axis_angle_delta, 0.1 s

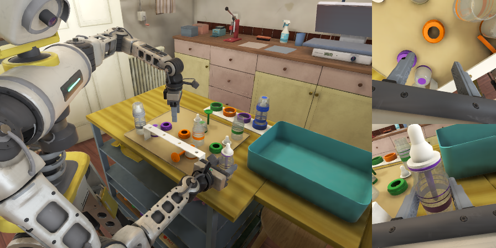R 510 102 54, 72 67 -19, 69 -73 0, 50. L 340 359 118, 0 0 -100, -17 -98 0, 67. Base. Camera 337 -503 603, 4 85 -53, 100 -6 -2

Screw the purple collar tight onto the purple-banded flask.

right position: 0.0 0.0 -0.1; rotation: -0.48 0.87 -0.11 0.1; gripper: 4.0
left position: -2.6 4.1 -2.2; rotation: 0.02 0.03 1.00 7.2; gripper: 6.9
base: 0.0 0.0 0.0
